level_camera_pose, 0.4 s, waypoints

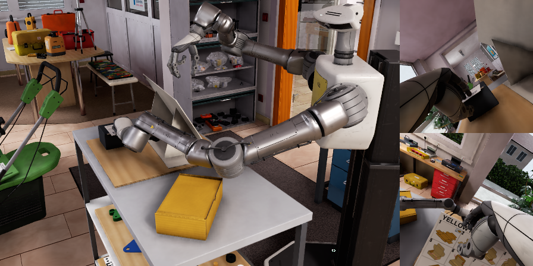R -61 351 1401, 4 99 -13, -94 0 -34, 43, tips 14 21 134, 25 80 136, 7 81 135, -11 44 71. L -319 601 1401, -32 71 62, 33 70 -63, 21, tips 16 -33 134, 25 -69 135, 7 -71 135, -11 -43 71. Base. Camera 692, -1 39 92, 100 2 0
R485588600504599487406500466043t500500500i500500500m500500500r500500500 L420650600468571562533570437021t500500500i500500500m500500500r500500500 B500500500

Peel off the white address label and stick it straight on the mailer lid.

R485588600504599487406500467043r500500499 L420650601467571562533570437023t500502501m500501500r500500499
